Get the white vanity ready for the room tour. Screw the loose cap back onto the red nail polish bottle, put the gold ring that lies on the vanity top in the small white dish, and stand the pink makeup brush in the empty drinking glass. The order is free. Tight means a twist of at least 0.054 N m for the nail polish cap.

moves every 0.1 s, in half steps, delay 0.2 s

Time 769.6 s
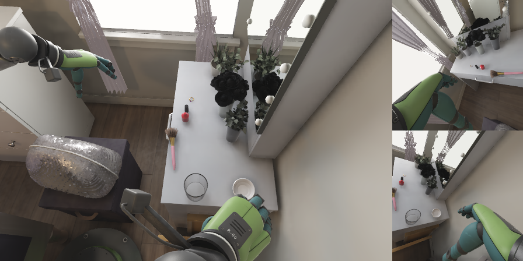C560 R516607263500600499574501567096t515488623i521606624m504606625r487607622l472604602e489581163 L427634365499600499426499433096t515512623i521394624m504394625r487393622l472396602e331621357

hold
Lm500502500
Li498500500m500519499r500511501l500502501
Li496500500m500544485r500542494l502524507
Li495500500m502554462r502563467l506554496
Lm502539457r503549448l507560468
Li498500500m502516471r502521458l504536455
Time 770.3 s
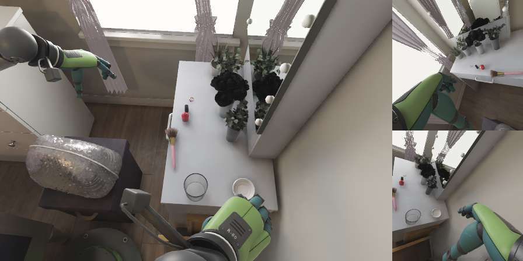C560 R516607263500600499574501567096t515488623i521606624m504606625r487607622l472604602e489581163 L427634365499600499426499433085t515512623i518395624m504430616r487425619l473413608e331621357

Ll501510466
Lm500501494l500500487
Li500501500m500500495r500499495l501499495
L512510499499504498500t500494501i500506501r500499496l501499497
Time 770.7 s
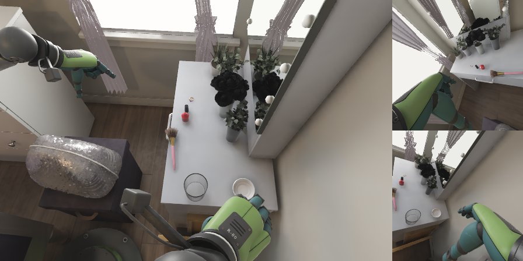C560 R516607263500600499574501567096t515488623i521606624m504606625r487607622l472604602e489581163 L427634365499600499426499433072t515512623i515395624m506457579r490461570l478462564e331621357

L531526495495508496500t500489501i500511501
L547544490491514494500t500488501i500514501l500500499
L559554489490518493500t500487500i500514500
L563562489490520493500t500488500i500513500
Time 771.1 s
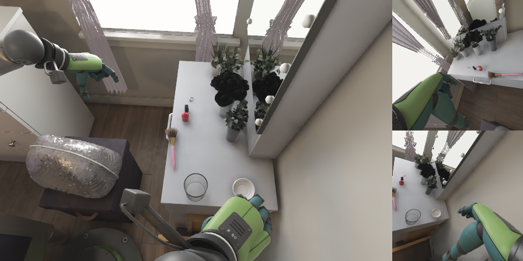C560 R516607262500600499574501567096t515488623i521606624m504606625r487607622l472604602e489581163 L431638364501600497423499436059t515504624i515404625m506456574r490460566l479461560e332623356

L566562489490520490500t500487500i500513500
L566564489489520491500t500487500i500507500
L565566488489520491500t500490500i500505500
L565568488489520491500t500498500i500503500
